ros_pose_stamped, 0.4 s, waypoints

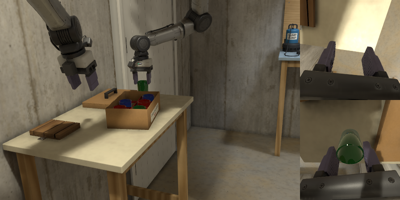R 316 -190 104, 0 0 -100, 97 23 0, 50. L 258 297 214, 1 -31 -95, -100 -3 0, 55. Base. Camera -323 1009 426, 43 -85 -29, -90 -44 -5
right_pose: {position: {x: 0.3159, y: -0.1904, z: 0.1036}, orientation: {x: -0.620, y: -0.784, z: 0.000, w: 0.003}}
right_gripper: {position: 0.0501}
left_pose: {position: {x: 0.2579, y: 0.2968, z: 0.2144}, orientation: {x: 0.707, y: -0.689, z: 0.113, w: 0.110}}
left_gripper: {position: 0.0554}
base: {forward: 0.0000, left: 0.0000, turn_left: 0.000}

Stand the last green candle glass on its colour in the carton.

right_pose: {position: {x: 0.3108, y: -0.1185, z: 0.1619}, orientation: {x: -0.620, y: -0.784, z: -0.001, w: 0.003}}
right_gripper: {position: 0.0471}
left_pose: {position: {x: 0.2580, y: 0.2971, z: 0.2145}, orientation: {x: 0.707, y: -0.689, z: 0.113, w: 0.109}}
base: {forward: 0.0000, left: 0.0001, turn_left: 0.000}
